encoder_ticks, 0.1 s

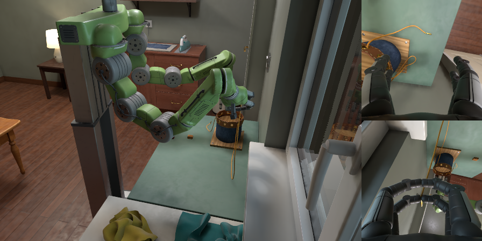R joints 24 26 36 83 131 -161 -84, 590 -212 1171, 40 67 -63, -92 24 -32, 0, tips 19 -4 130, 18 5 131, -18 6 130, -18 -9 130. L joints 9 5 66 44 64 -153 -35, 555 267 959, 1 0 -100, 0 100 0, 126, tips 19 74 146, 18 -74 147, -18 -74 147, -18 74 146. Torso joints 718. Base. Camera 441 -1184 1638, -8 87 -49, 100 9 0
2320,2341,2458,2987,3543,217,1091,0,19,-4,130,18,5,131,-18,6,130,-18,-9,130,2145,2099,2802,2551,2778,311,1655,126,19,74,146,18,-74,147,-18,-74,147,-18,74,146,718,0,0,2048

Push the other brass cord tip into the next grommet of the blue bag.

2259,2316,2408,3023,3427,175,1033,0,19,14,116,18,-23,107,-18,-20,108,-18,18,108,2142,2100,2798,2554,2774,316,1654,126,19,74,146,18,-74,147,-18,-74,147,-18,74,146,718,0,0,2048
